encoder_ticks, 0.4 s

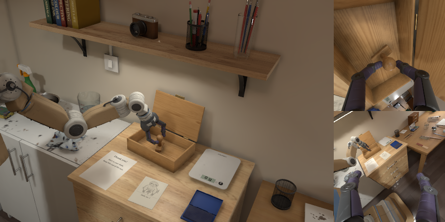R joints 91 34 -48 139 -74 -6 -114, 335 -22 372, 35 76 -54, 74 -58 -34, 126, tips 0 -74 146, 0 74 147. L joints 26 33 47 70 -24 -82 -139, 382 737 72, 29 37 -88, 26 86 44, 27, tips 0 21 146, 0 -22 147. Torso joints 527. Camera 935 -263 889, -40 76 -51, 88 48 3
3088,2431,1498,3624,1206,1983,753,126,0,-74,146,0,74,147,2340,2427,2578,2842,1772,1118,469,27,0,21,146,0,-22,147,527

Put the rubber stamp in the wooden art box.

3088,2431,1498,3624,1206,1983,753,126,0,-74,146,0,74,147,2340,2421,2588,2862,1765,1102,468,67,0,42,146,0,-42,147,527
